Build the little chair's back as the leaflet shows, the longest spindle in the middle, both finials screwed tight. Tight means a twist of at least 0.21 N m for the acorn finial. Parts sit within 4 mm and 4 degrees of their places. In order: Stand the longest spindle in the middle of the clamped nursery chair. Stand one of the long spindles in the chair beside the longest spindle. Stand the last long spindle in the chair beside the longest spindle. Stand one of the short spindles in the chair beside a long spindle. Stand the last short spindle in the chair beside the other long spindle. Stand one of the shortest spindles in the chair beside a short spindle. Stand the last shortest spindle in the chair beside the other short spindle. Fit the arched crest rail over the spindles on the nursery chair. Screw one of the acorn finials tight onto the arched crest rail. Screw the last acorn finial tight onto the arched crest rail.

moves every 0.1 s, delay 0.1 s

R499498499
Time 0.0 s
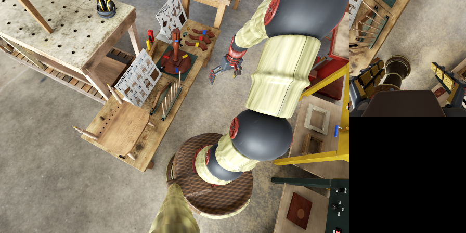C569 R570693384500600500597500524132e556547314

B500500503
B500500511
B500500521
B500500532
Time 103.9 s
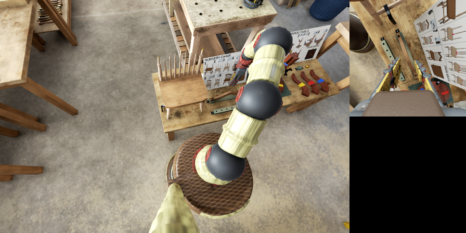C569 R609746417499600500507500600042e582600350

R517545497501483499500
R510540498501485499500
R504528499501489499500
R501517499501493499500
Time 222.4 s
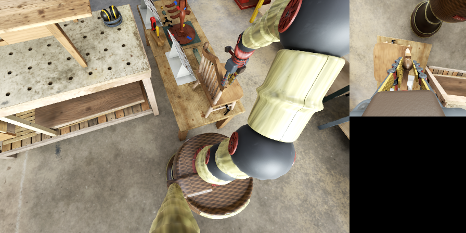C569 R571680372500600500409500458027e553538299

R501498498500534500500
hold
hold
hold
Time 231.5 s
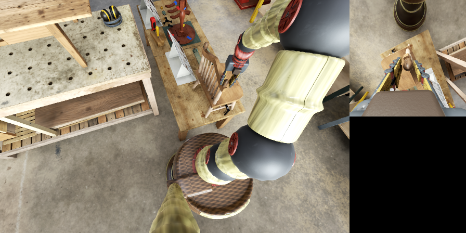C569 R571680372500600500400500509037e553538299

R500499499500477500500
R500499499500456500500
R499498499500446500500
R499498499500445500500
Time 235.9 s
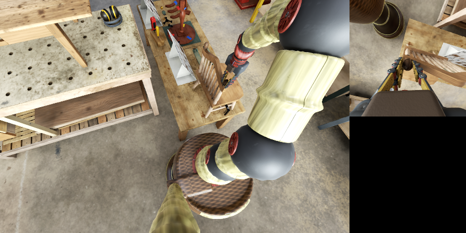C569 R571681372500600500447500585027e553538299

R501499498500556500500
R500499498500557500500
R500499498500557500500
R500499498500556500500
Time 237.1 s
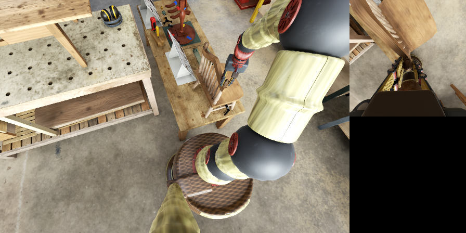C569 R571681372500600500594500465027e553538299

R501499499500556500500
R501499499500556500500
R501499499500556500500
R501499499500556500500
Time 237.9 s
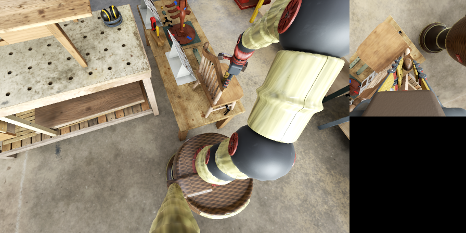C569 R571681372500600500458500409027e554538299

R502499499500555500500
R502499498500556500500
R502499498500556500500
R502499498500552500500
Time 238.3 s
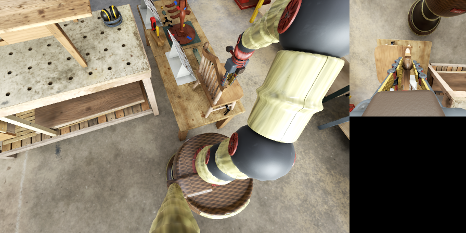C569 R571681372500600500405500469027e554538299

R502499498500533500500
hold
R501499498500502500500
hold
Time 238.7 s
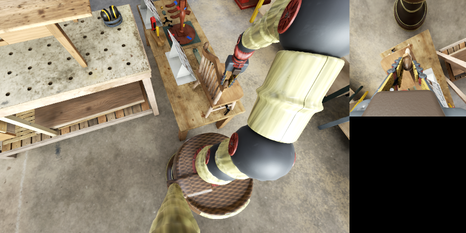C569 R571681372500600500400500508027e554538299

hold
R501499498500499500510
R501499498500499500508
hold
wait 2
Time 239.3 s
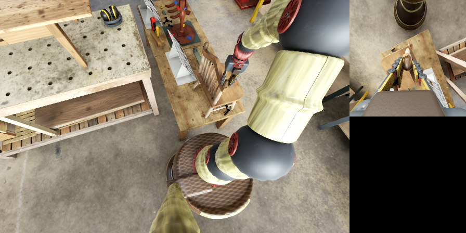C569 R571681372500600500400500508029e553538299

R501498499500500500500
R500498499500496500500
R499498499500477500500
R499499499500457500500
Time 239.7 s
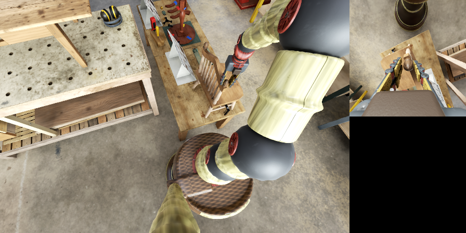C569 R571681372500600500400500502036e553538299

R500498499500446500500
R500498499500444500500
R500498499500444500500
R500499498500445500500
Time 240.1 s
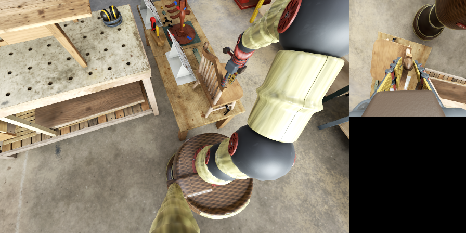C569 R571681372500600500428500431035e553538299

R499499498500445500500
R499498499500444500500
R500498499500444500500
R500499499500444500500
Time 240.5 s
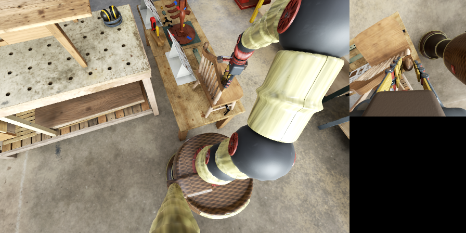C569 R571681372500600500501500400035e553538299

R500499498500445500500
R500498499500445500500
R500498499500444500500
R500499499500444500500
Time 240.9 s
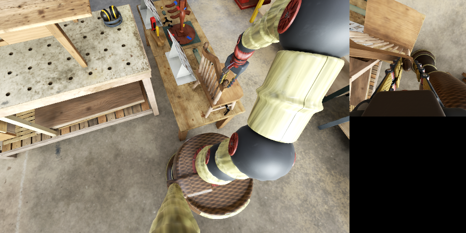C569 R571681372500600500574500433035e553538299

R499499498500444500500
R499498499500444500500
R500498499500445500500
R500498499500445500500
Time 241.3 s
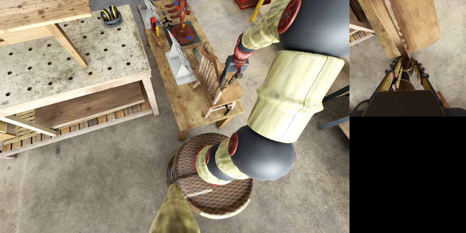C569 R571681372500600500600500509035e553538299

R500499499500444500500
R500499499500444500500
R500499498500445500500
R499498498500445500500
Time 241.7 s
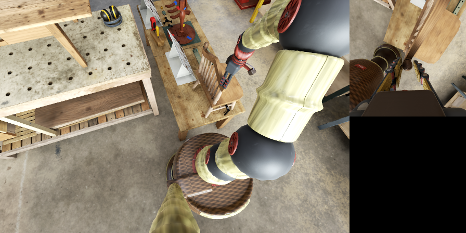C569 R571681372500600500561500579035e553539299

R499498499500444500500
R500498499500444500500
R500499499500444500500
R500499499501444500500
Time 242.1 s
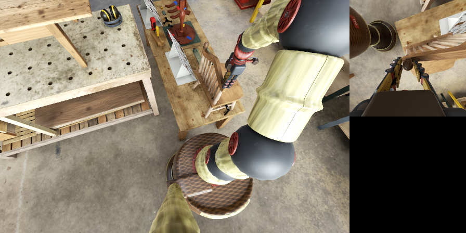C569 R571681372500600500483500599035e553539299

R499498499501445500500
R499498498500449500500
R500498498500467500500
R500499499
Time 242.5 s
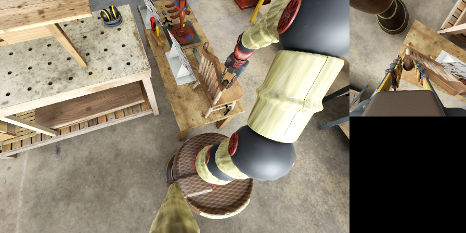C569 R571681372500600500420500560035e553538299

R500498499500498500500
R500498499500500500464
hold
hold
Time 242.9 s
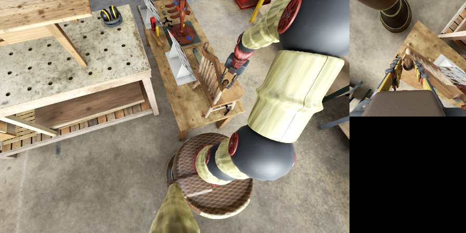C569 R571681372500600500417500556035e553538299

hold
hold
hold
hold
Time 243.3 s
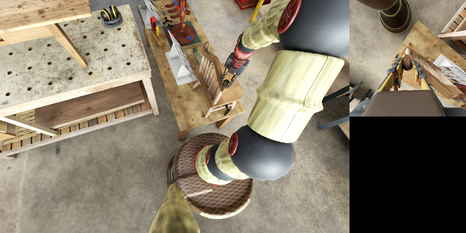C569 R571681372500600500417500556028e554538299

hold
R501499498500504500500
R501499498500522500500
R501499498500541500500
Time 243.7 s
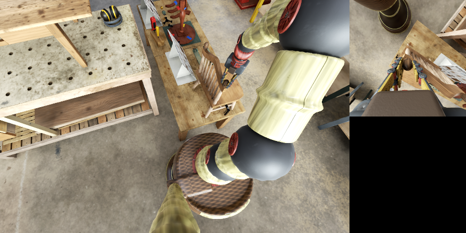C569 R571681372500600500420500561027e554538299

R501499498500551500500
R500499498500553500500
R500499498500554500500
R500499498500554500500
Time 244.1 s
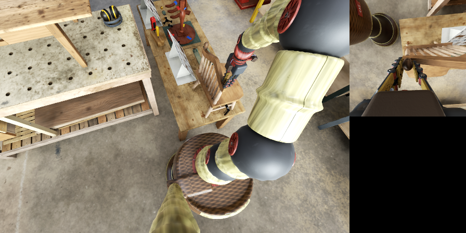C569 R571681372500600500492500600027e553538299

R500499498500553500500
R500499498500553500500
R500499498500553500500
R500499499500553500500
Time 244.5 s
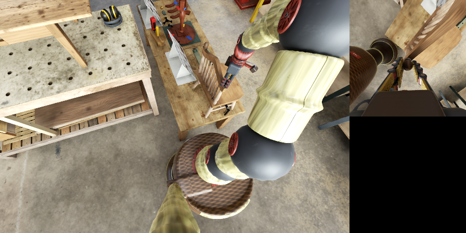C569 R571681372500600500557500582027e553538299

R500499499500553500500
R500499499500553500500
R500499499500553500500
R500499499500553500500
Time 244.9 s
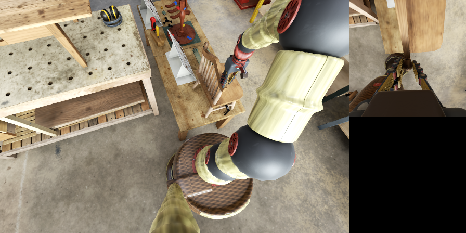C569 R571681372500600500600500508027e553539299

R501499499500553500500
R501498499500553500500
R501498500500553500500
R501498500500553500500
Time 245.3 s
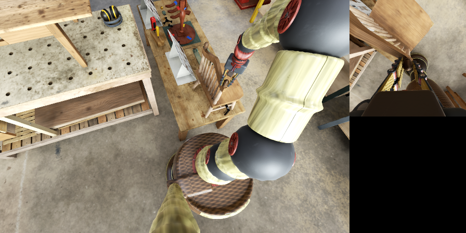C569 R571681372500600500576500436027e554538299

R501498499500553500500
R501498499500553499500
R502498499500553499500
R501498499500553500500
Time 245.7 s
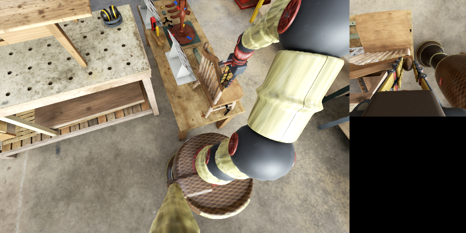C569 R571681372500600500519500402028e553538299

R501498499500554500500
R501498499500554500500
R501499499500554500500
R501499498500554499500
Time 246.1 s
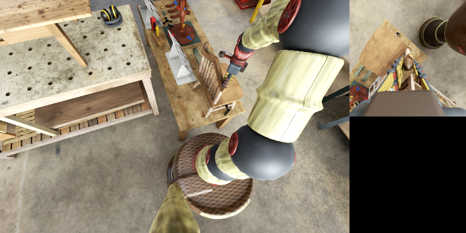C569 R571681372500600500444500417028e554539299

R501499499500554499500
R501498499500550500500
R501498499500532500500
hold
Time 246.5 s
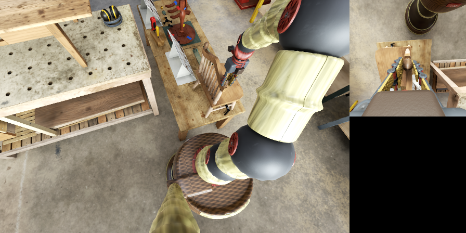C569 R571681372500600500403500475028e554539299

hold
hold
R501498499500513500500
R501498499500524500500
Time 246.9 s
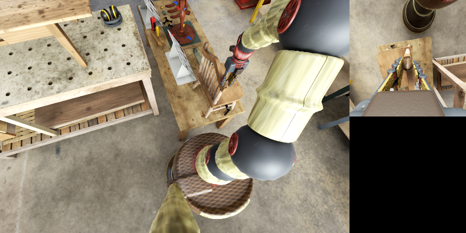C569 R571681372500600500402500481027e554539299

R501498499500518500500
R501498498500507500500
hold
hold
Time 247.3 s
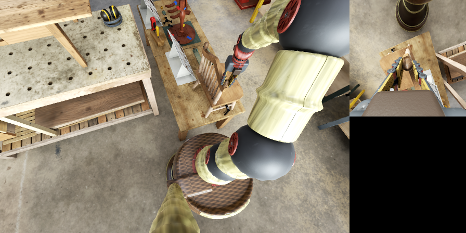C569 R571681372500600500400500502027e554539299

R501498499500500500510
R501498499500500500508
hold
hold
hold
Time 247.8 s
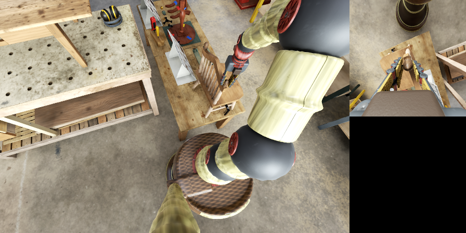C569 R571681372500600500400500502034e553539299

R500499499
R499499499500489500500
R499498499500470500500
R500498499501456500500
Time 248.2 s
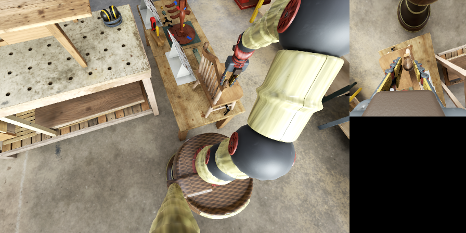C569 R571681372500600500400500491036e553539299

R500497499501452500500
R500497498500452500500
R499497498500452500500
R499498499500451500500
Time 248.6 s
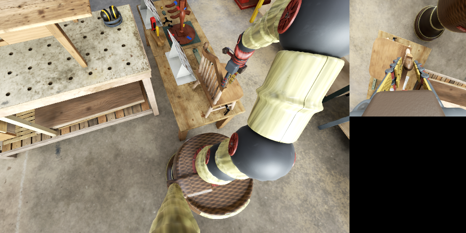C569 R571681372500600500430500428035e553538299

R500498499500451500500
R500498499500452500500
R500498498500452500500
R500498498500462500500
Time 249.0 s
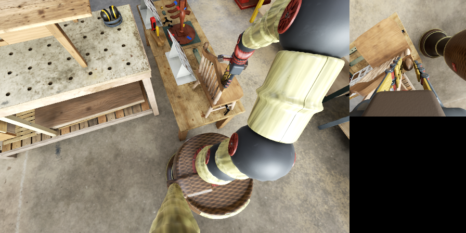C569 R571680372500600500495500400035e553538299

R500498499500481500500
hold
hold
R499498499500501500464
hold
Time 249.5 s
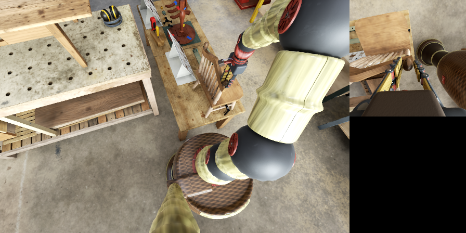C569 R571680372500600500521500402036e553538299

hold
hold
hold
hold
